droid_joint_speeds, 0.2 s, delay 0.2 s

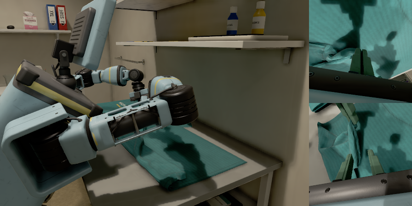R joints 142 19 -98 96 107 -46 4, 538 86 895, 13 63 -77, 95 -31 -9, 34. L joints 139 48 -96 94 114 -77 86, 569 204 867, 2 -38 -93, 66 -69 29, 3. Torso joints 251. Base. Camera 55 -799 1236, 48 83 -27, 86 -50 0

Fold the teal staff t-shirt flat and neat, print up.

[0.36, 0.34, -0.13, 0.46, -0.08, -0.38, 0.71, 0.69, 0.06, -0.05, -0.01, 0.05, -0.10, -0.12, -0.12, 0.97, 0.000, 0.000, 0.000, 0.00]
